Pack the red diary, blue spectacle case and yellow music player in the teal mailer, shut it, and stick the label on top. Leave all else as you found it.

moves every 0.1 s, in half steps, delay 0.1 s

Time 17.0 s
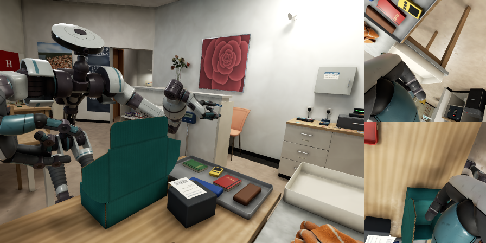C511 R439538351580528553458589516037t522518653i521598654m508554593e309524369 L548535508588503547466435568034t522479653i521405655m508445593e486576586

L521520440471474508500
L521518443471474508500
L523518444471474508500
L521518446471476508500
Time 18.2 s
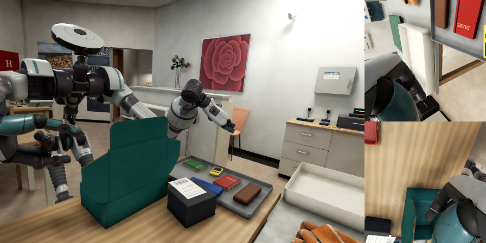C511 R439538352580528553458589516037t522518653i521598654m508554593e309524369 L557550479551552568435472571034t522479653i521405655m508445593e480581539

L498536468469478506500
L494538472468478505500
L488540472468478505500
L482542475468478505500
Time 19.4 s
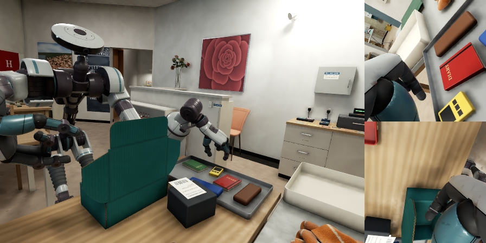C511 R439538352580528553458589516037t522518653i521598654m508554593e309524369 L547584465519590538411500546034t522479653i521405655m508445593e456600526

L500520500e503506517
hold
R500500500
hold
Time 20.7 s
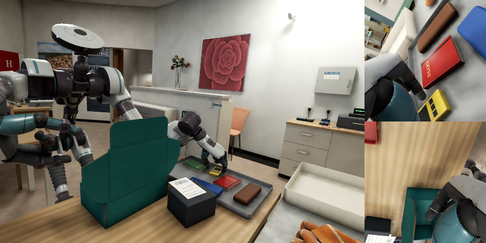C511 R439537352580528553458589516037t522518653i521598654m508554593e309524369 L546596463521590538412500548034t522479653i521405655m508445593e460602538

hold
hold
L500502500
L500504500
L500506500
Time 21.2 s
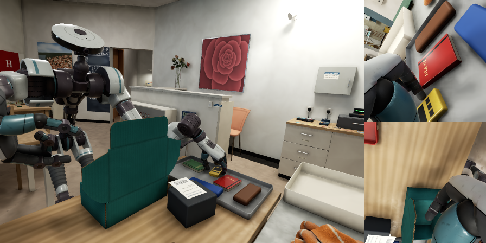C511 R439537352580528553458589516037t522518653i521598654m508554593e309524369 L546598463521590538412500548034t522479653i521405655m508445593e459602538

L500506500
L500508500
L500500500
Li500501499
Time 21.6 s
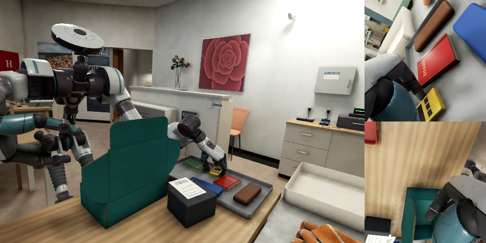C511 R439537352580528553458589516037t522518653i521598654m508554593e309524369 L546598463521590538412500548034t521479653i521405655m508445593e459603538

hold
hold
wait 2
L501500501t500497500i500501501
L501500501501502499500t500495500i500505501
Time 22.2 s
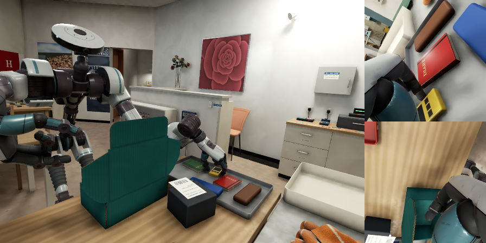C511 R439537352580528553458589516037t522518653i521598654m508554593e309524369 L546598463521590538412500548033t521479653i522406654m508445593e459603538

L501500501t500495500i501508500
Lt500496500i501506500
Lt500496500i501506500
Lt500497499i500504499
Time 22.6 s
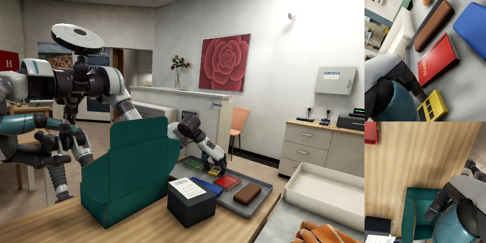C511 R439537352580528553458589516037t522518653i521598654m508554593e309524369 L546598463522590538413500549025t521474653i522412655m508445593e459603539

Lt501489498i501512498m500501497
Lt501482496i502519495m500501496
Lt502479496i503520495
L500490500t501478495i503521495m500500496
L500472500t502478495m500500496
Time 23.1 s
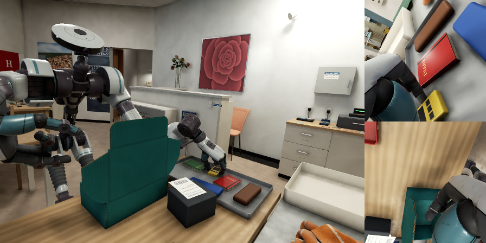C511 R439537352580528553458589516037t522518653i521598654m508554593e309524369 L546598463521590538413500549023t521473653i522414655m508446589e459602538

L494452494500506500500t502479495i503520495m500500496
L481436488500514500500t502480496i503520495m500500496
L467428480500524500500t502481496i503519495m500500496
L457424473500532500500t502482496m501500496
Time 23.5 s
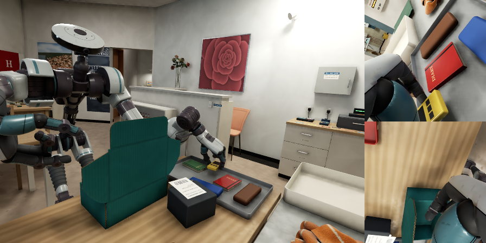C511 R439537352580528553458589516037t522518653i522598654m508554593e309524369 L543586461525590536418500557023t521473653i522413655m508446583e462600536

L448430470500538500500t501483497i502517496m501500496
L440442473500538500500m500499497
L432456479500538503500
L423470482500538503500m500498499
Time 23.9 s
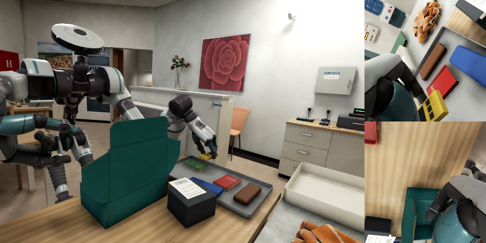C511 R439538352580528553458589516037t522518653i521598654m508554593e309524369 L532574455534590528435500576023t521473653i522414655m509445579e463598535

L416482484500538503500t501483497i502516497m500499499
L408492487501538501500t501484497
L406494488500538500500
L406498486499538501500t501486497i502515496
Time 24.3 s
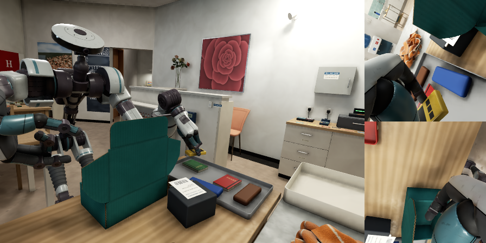C511 R439537352580528553458589516037t522518653i521598654m508554593e309524369 L516571452540590520455500589024t521473653i522413655m509444578e461601537

L410500481500538503500t501487498i502514497
L414500474501538501500t501488498i502513497
L420500465501538501500t501487497
L424500455500538503500t501486497e510492501
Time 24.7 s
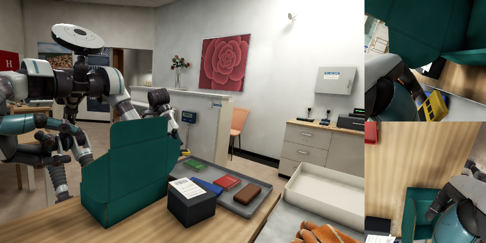C511 R439537352580528553458589516037t522518653i521598654m508554593e309524369 L497571446544589507484500599024t521473653i522413655m509444578e456605538

L429500447500538503500e523482502
L436500439500538503500t501485497i502514497
L439502434500540503500t501484497i502515497
L440502427500540503500e512482476
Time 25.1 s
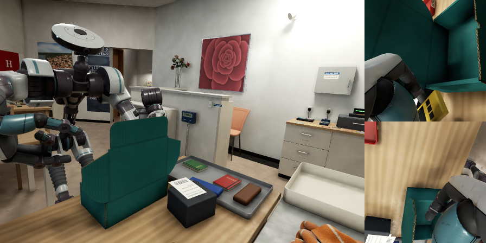C511 R439537352580528553458589516037t522518653i521598654m508554593e309524369 L485570436544590497507500600024t521473653i522413655m509444578e459602537

L443502427499538501500e526472484
L444502428499538501500
L444504428499540501500
L443502427499540501500e522466471
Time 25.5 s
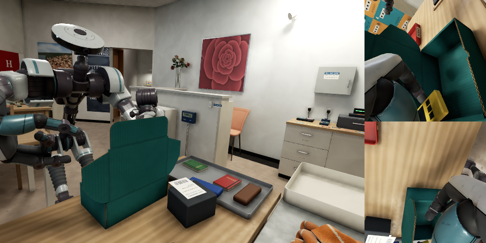C511 R439537352580528553458589516037t522518653i521598654m508554593e309524369 L472571419541590484537499593024t521473653i522413655m509444578e462597530

L441502425499538501500t502485497e526462470
L444502425499538501500e529456470
L440506424499534501500e525456465
L443508427499526501500e532446469
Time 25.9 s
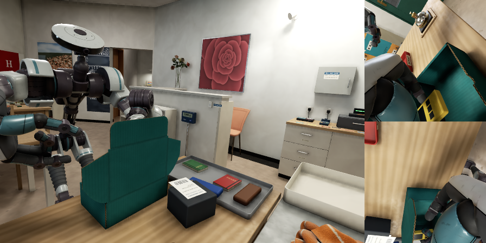C511 R439537352580528553458589516037t522518653i521598654m508554593e309524369 L461571405536590475557499582024t522473653i522413655m509444578e466591525

L447514436499518501500e523456472
L459512450e521462481
L474510470e515474490
L491504486e510486498
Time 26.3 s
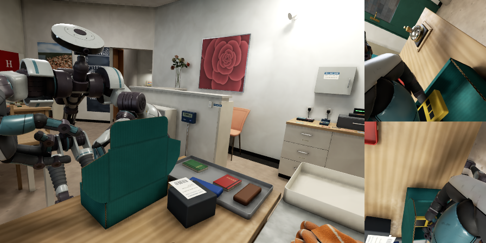C511 R439538352580528553458589516037t522518653i521598654m508554593e309524369 L451574392534590472565499576024t522473653i522413655m509444578e472580518

hold
hold
hold
L503516503
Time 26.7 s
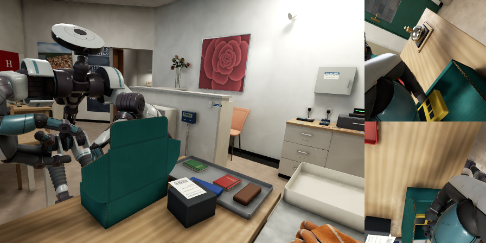C511 R439537352580528553458589516037t522518653i521598654m508554593e309524369 L451574392533590471565500576024t522473653i522413655m509444578e473579519

L507534504
L509558503
L507572501t501486498i502514497
L504580501
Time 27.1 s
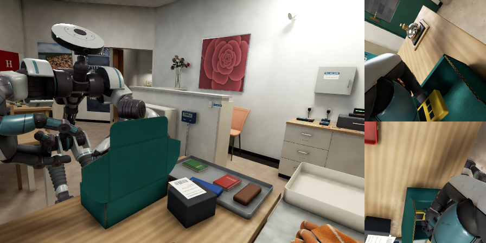C511 R439537352580528553458589516037t522518653i521598654m508554593e309524369 L452584393533590472565500576024t522473653i522413655m509444578e471584523

L501574501
L500558500
L499540499t500490498i501510498
L499522499t500497499i500504499
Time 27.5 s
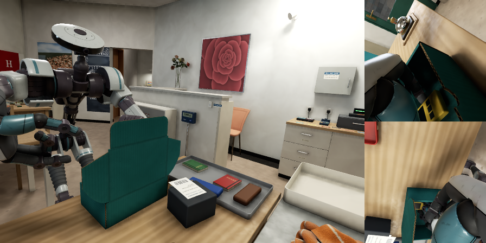C511 R439537352580528553458589516037t522518653i521598654m508554593e309524369 L452596393533590472565500576024t522473653i522413655m509444578e469588526

L500512500t500501500i500499500
hold
Li500499500
Lt500501500i500499500
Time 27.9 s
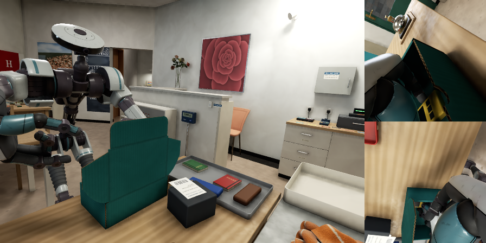C511 R439537352580528553458589516037t522518653i521598654m508554593e309524369 L452598393533590471565500576027t522475653i522411655m509444578e468590527

Lt500503500i500497500
Lt500507500i499493500m500501504
Lt500505500m500502508
Lt500502500m500501510
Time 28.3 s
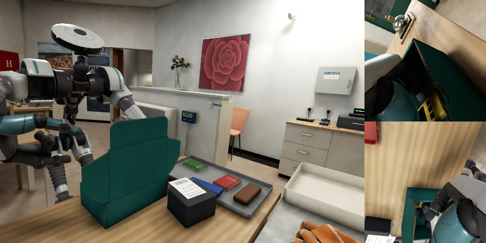C511 R439537352580528553458589516037t522518653i522598654m508554593e309524369 L452598393533590471565500576035t522480653i521405655m509445582e468590527

Li500499500m500501509
L499488501m500500506
L499466501m500500504
L500436500501498501500
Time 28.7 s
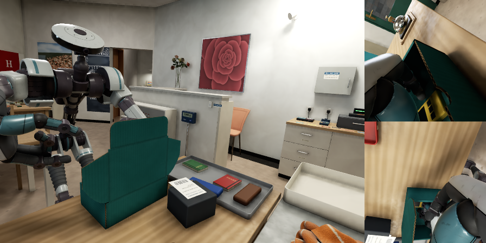C511 R439538352580528553458589516037t522518653i521598654m508554593e309524369 L452596393533590471565500576035t522480653i521404655m509446592e469589527

L501410501500496503500
L509400511500488508500
L523406528500478517500
L542434548501470523500t500503500i500497500
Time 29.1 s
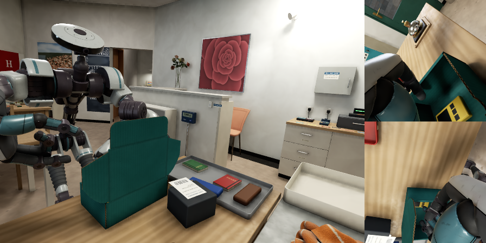C511 R439537351580528553458589516037t522518653i521598654m508554593e309524369 L454577395530592474559504581035t522480653i521404655m509446592e472582523

L561466572499468524500t500506500i500494500
L572492587498468523500t500509500i500491500
L576498594498468523500t500511500i500489500
L575498593501470523500t500512500i500489500
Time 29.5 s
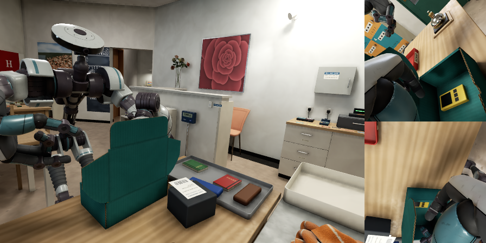C511 R439538352580528553458589516037t522518653i521598654m508554593e309524369 L465573409521595478541512591045t522487654i521397655m509446592e475585533

L576498591501470523500i500492500
L575500590501470523500
L575500593501468523500e499518582
L577500590501468523500
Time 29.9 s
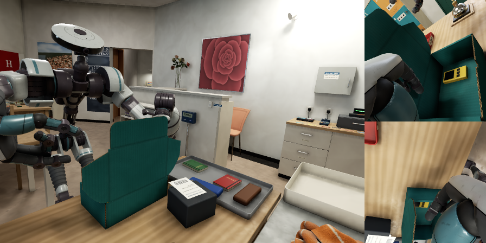C511 R439537352580528553458589516037t522518653i521598654m508554593e309524369 L480572428510598481518517597060t522497654i521387655m509446592e477589551

L581502583501468523500
L587502568501468523500
L592504548501468523500
L601506524499468524500
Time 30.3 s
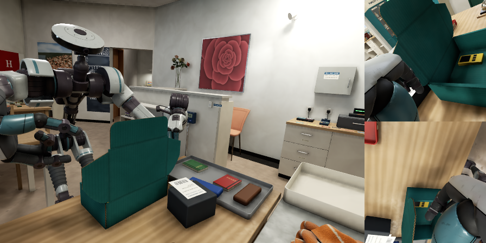C511 R439537352580528553458589516037t522518653i521598654m508554593e309524369 L496572444498598481493518598060t522497653i521387655m509446592e477591566

L608508503499468524500
L613510486501468523500
L615510474501468520500
L615510469499468521500
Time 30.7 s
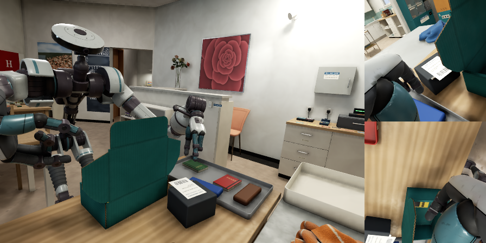C511 R439537352580528553458589516037t522518653i521598654m508554593e309524369 L517574444485597480468515594060t522497653i521387655m509446592e478589565

L615510469498468520500
L614516473499468518500
L608528482501468520500
L599544494499468521500
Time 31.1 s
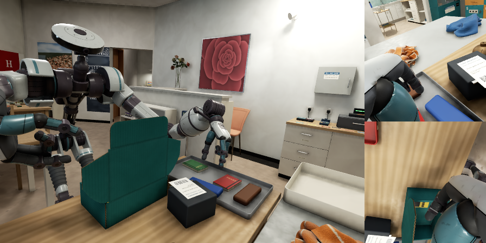C511 R439537352580528553458589516037t522518653i521598654m508554593e309524369 L543577438473593474444507583060t522497653i521387655m509446592e483582553

L587562513498468520500
L563568518499474513500
L536562515500484506500
L513542504500494503500
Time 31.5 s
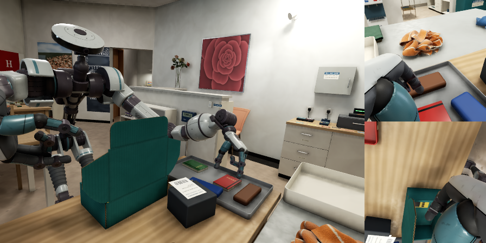C511 R439537352580528553458589516037t522518653i521598654m508554593e309524369 L556589441468589468430500572060t522497653i521387655m509446592e482582552

L501520501500498500500
hold
L500500500
hold
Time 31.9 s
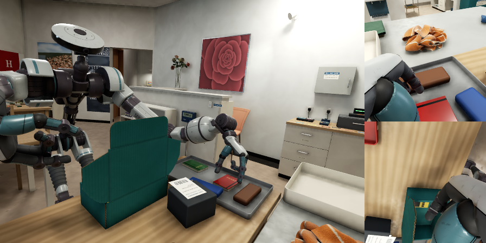C511 R439537352580528553458589516037t522518653i521598654m508554593e309524369 L556592441468589468430500571060t522497653i521387655m509446592e481583552

L500502500
L500512500
L500526500
L501534499500502500500
L501532499
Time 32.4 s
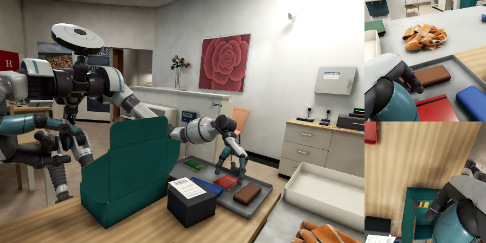C511 R439537352580528553458589516037t522518653i522598654m508554593e309524369 L556595441468589468430500571060t522497653i521387655m509446592e480585553

L501520501
hold
hold
hold
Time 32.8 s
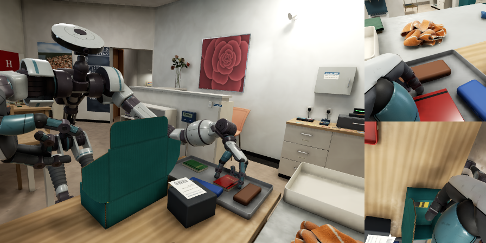C511 R439537352580528553458589516037t522518653i521598654m508554593e309524369 L557598441467589468430500572060t522497654i521387655m509446592e480585553

Lt499499500
Lt499496500i500503500
Lt499492500i500506500
Lt499489500i500509500
Lt499489500i500509500
Lt499498500i500501500
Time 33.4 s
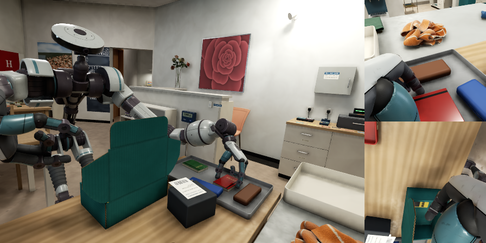C511 R439537352580528553458589516037t522518653i521598654m508554593e309524369 L557598441467589469430500572050t523490654i521394655m509446592e480585553

Lt499492500i501506500m500500498
Lt499484499i501514499m500501496
Lt500479498i502520498
Lm500500496
Lt500476497i503521497m500500496
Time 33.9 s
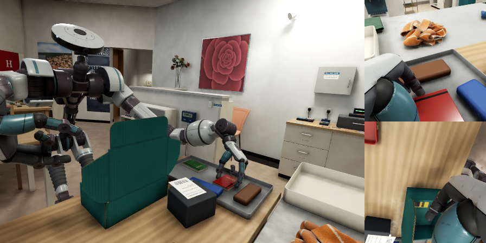C511 R439537352580528553458589516037t522518653i521598654m508554593e309524369 L557598441467589469430500572045t523488653i521398655m509447588e480585553

Li502521498m500500496
Lt499478498i502519498m500500496
Lt499479498i501518498m500500496
Lt499481498i502517498m500500496
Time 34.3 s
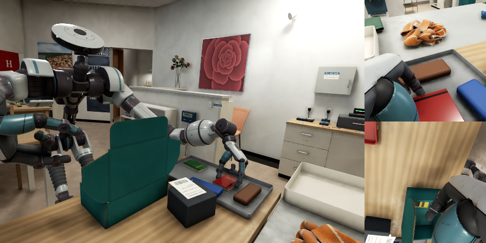C511 R439537352580528553458589516037t522518653i521598654m508554593e309524369 L557598441467589469430500572045t523487653i521398655m509446584e480585553

Li502516499m500499497
L501492499t499483498i502515499m500499498
L501474499t499483499m500498498
L493448496t500484499
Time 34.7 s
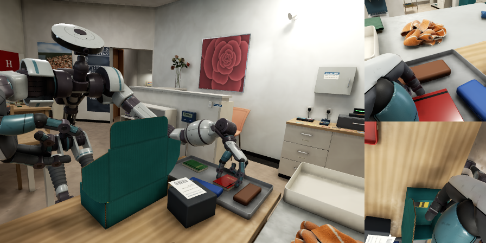C511 R439538352580528553458589516037t522518653i521598654m508554593e309524369 L557597441467589468430500572045t522487653i522397655m509445580e480585552

L476426494500498500500i501515499
L454414490
L440410487500498500500
L423424494500498500500
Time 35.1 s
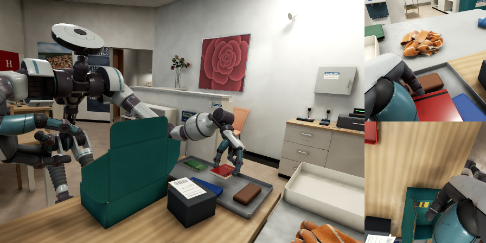C511 R439537352580528553458589516037t522518653i521598654m508554593e309524369 L549581439468589468429500571046t521487653i521397655m509444579e482583552

L408446504500498500500t502485499i502514499
L396470517500498500500
L390486526500498503500
L388494529500498503500e464546532
